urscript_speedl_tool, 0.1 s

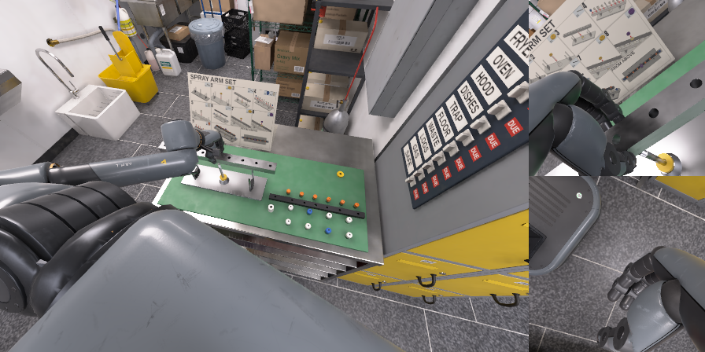R 272 917 -273, -40 62 -67, 31 78 54, 32, tips 17 23 124, 26 71 125, 6 71 124, -15 71 121. L -173 542 436, -1 100 0, -23 -1 -97, 29, tips 17 -22 124, 25 -67 125, 6 -68 125, -13 -42 57. Base. Head 31 57. Camera 1619, 0 84 54, 100 0 0

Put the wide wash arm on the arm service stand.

speedl(in_tool([0.000, 0.000, 0.000, 0.00, 0.00, 0.00]), a=5) # right
rq_move(172) # right
set_thumb([0.000, 0.000, 0.000]) # right
set_index([0.000, 0.000, 0.000]) # right
set_middle([0.000, 0.000, 0.000]) # right
set_ring([0.000, 0.000, 0.000]) # right
speedl(in_tool([0.001, 0.004, 0.025, 0.00, 0.00, 0.00]), a=5) # left
rq_move(219) # left
set_thumb([0.000, 0.000, 0.000]) # left
set_index([0.000, 0.000, 0.000]) # left
set_middle([0.000, 0.000, 0.000]) # left
set_ring([0.000, 0.000, 0.000]) # left
set_base([0.000, 0.000, 0.00])
set_head([0.00, 0.00])
